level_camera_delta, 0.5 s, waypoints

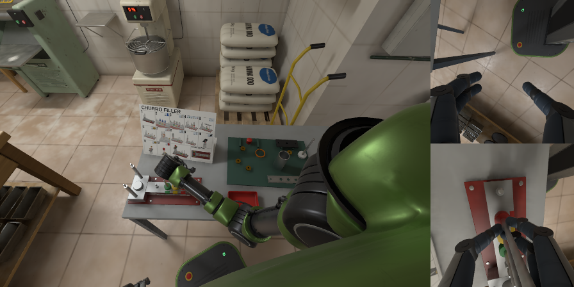R -166 823 353, 4 99 -14, -3 -14 -99, 0, tips 0 -7 145, 12 14 147, -12 3 144. L -241 839 -79, -11 96 25, 38 27 -88, 70, tips 0 44 145, 12 -43 147, -12 -43 147. Base. Head -28 54. Camera 1736, 0 81 58, 100 0 0

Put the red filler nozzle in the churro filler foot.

R500505500t500499500i500499500m500498499 L500500500500500500501t500500500i500500500m500500500 B500500500
